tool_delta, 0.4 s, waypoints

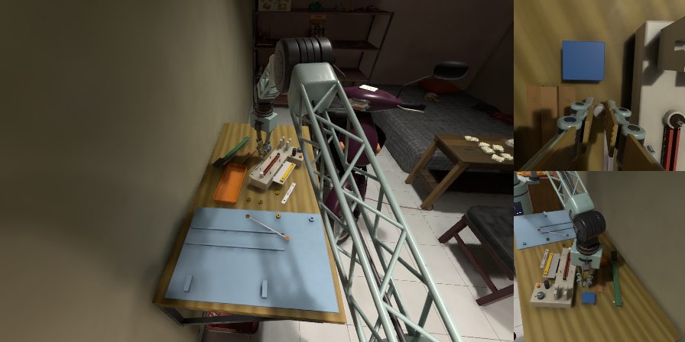R 35 714 942, 0 100 -1, 81 -1 -59, 17. Camera 760, 0 68 74, 100 0 0

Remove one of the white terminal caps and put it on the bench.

R500500520501501487484
